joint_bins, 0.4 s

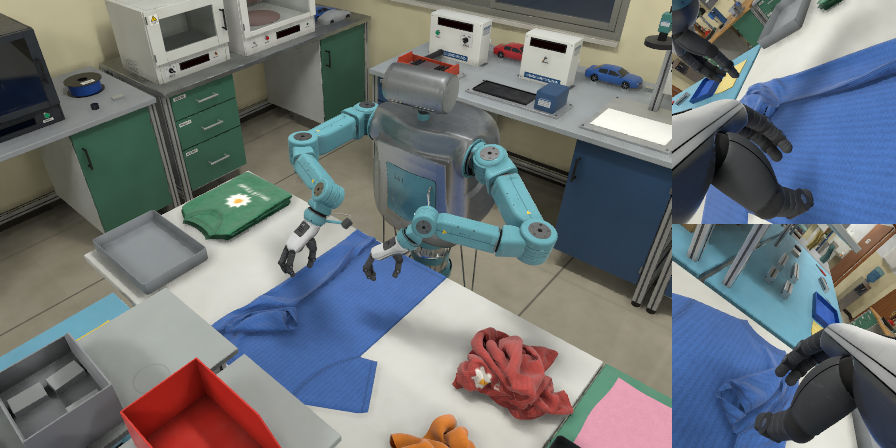R joints 103 4 -89 70 52 -82 78, 644 6 186, 8 0 -100, 98 -17 7, 45, tips 15 17 124, 21 77 126, 4 77 125. L joints 80 58 -70 124 72 -63 19, 467 159 133, 0 -1 -100, -68 73 0, 46, tips 15 -16 124, 21 -77 125, 4 -77 125. Torso joints 249. Base. Camera 1381 909 1204, -56 -57 -60, -69 72 -4

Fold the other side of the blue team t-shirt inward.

136 135 136 150 138 94 150 121 128 128 128 128 128 128 128 128 128 135 132 136 104 124 118 145 121 128 128 128 128 128 128 128 128 128 128 128 128 128
